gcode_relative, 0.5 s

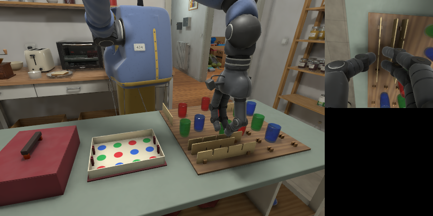R 874 -23 136, 0 0 -100, -99 16 0, 10, tips 0 -17 176, 15 16 178, -15 16 178. Base. Camera 1199 -388 404, -82 39 -42, 42 91 1

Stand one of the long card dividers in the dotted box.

G91 G1 X2.1 Y-2.0 Z-11.6 A0.0 B0.0 C0.0 S11.2
